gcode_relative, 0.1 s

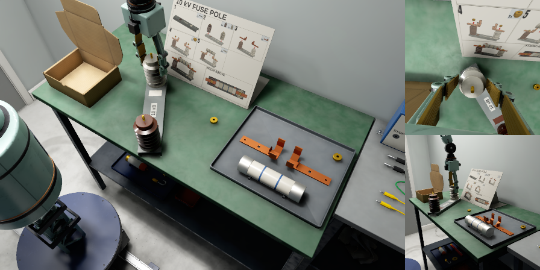R 602 -174 116, 0 0 -100, -7 -100 0, 88. Base. Camera -73 -871 918, 49 35 -80, 55 -83 -3

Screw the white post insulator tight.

G91 G1 X0.0 Y0.0 Z-0.9 A0.0 B0.0 C8.4 S88.1
